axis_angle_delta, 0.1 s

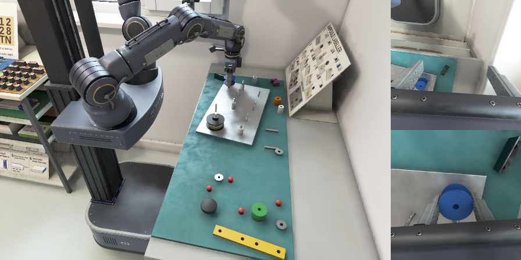R 440 277 62, 0 0 -100, 4 100 0, 51. L 233 417 282, 0 0 -100, 0 100 0, 110. Base. Camera 461 -833 714, -12 74 -66, 99 16 0

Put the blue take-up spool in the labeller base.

right position: 0.0 0.0 -1.8; rotation: 0.51 -0.86 -0.03 0.1; gripper: 4.1
left position: 0.0 0.0 0.0; rotation: 0.67 -0.74 0.00 0.1
base: 0.0 0.0 0.0
